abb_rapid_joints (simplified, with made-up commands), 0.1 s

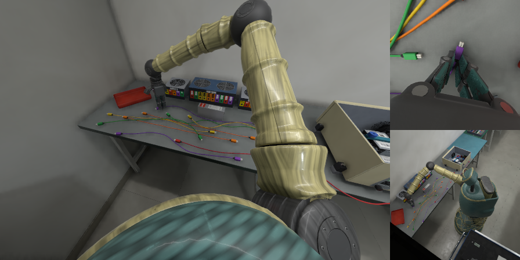R joints 122 24 40 86 -54 -62 -51, 848 -160 24, 0 0 -100, 100 1 0, 12. Torso joints 478. Base. Head -27 46. Camera 122 -37 527, 62 -31 -72, -45 -89 0
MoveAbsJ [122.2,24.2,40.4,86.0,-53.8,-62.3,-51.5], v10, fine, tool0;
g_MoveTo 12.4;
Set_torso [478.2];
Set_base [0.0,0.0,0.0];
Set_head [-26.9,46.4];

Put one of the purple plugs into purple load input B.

MoveAbsJ [122.4,24.1,40.5,85.8,-53.6,-62.6,-51.6], v10, fine, tool0;
g_MoveTo 0.0;
Set_head [-26.7,46.4];
